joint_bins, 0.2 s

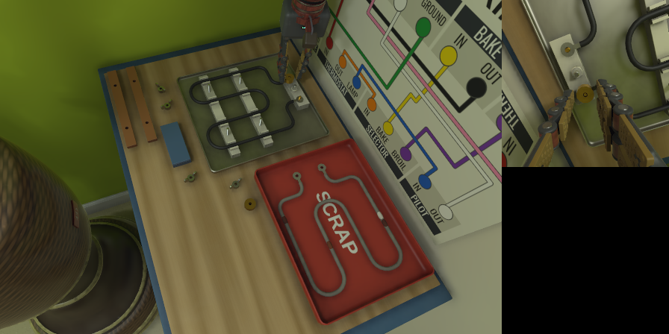R joints -14 46 20 56 0 57 -63, 770 185 72, 0 0 -100, -97 23 0, 30. Torso joints 261. Camera 473 -305 651, 19 41 -89, 95 -30 7

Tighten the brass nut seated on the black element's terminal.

128 129 128 128 128 127 42 59 128
